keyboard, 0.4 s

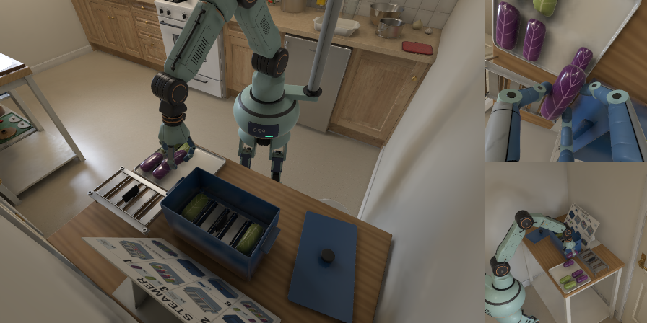R -218 599 578, -10 99 -10, 82 2 -58, 46, tips 0 -33 146, 25 16 145, -25 16 146. Base. Camera 750, 0 72 69, 100 0 0

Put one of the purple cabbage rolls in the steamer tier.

> d40 r59 s56 k9 q1 j4 x15
